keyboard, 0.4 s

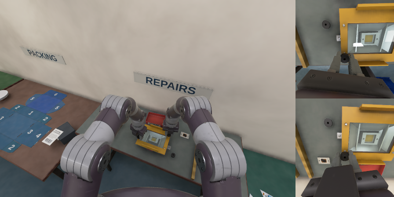R 141 778 470, 0 100 1, -99 0 16, 27. L -56 778 454, 0 100 1, 83 0 -55, 26. Base. Camera 1842, 0 69 72, 100 0 0

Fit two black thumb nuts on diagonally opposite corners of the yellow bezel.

R> f9 q4 x27 L> d1 f9 w1 q4 x10
